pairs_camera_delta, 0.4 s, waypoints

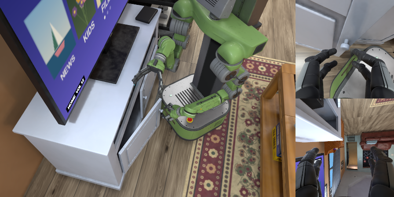R -3 -66 1252, -42 89 -19, 90 37 -24, 126, tips 18 -74 147, 18 74 147, -18 74 147, -18 -74 147. L 130 99 1699, -52 8 85, 34 -89 30, 40, tips 19 28 147, 18 -28 147, -18 -27 146, -18 28 146. Camera 1821, 0 -56 -83

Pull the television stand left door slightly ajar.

R: position x=+0 y=+0 z=+0 thumb thumb_x=+0 thumb_y=+0 thumb_z=+0 middle middle_x=+0 middle_y=+0 middle_z=+0 ring ring_x=+0 ring_y=+0 ring_z=+0 | L: position x=+42 y=+3 z=-15 rotation rx=-7.5 ry=+11.2 rz=+4.0 grip=-1 index index_x=+0 index_y=+0 index_z=+0 middle middle_x=+0 middle_y=+0 middle_z=+0 ring ring_x=+0 ring_y=-1 ring_z=+0
